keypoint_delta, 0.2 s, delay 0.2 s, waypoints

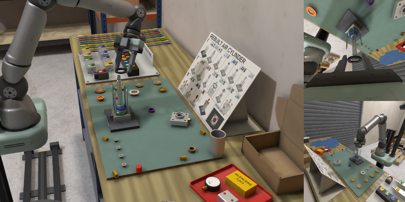R -119 574 1293, -25 83 -50, 90 0 -44, 46. Base. Camera 1667, 0 49 87, 100 1 0

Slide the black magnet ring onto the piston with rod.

R496502481498500503486500501 B500500500
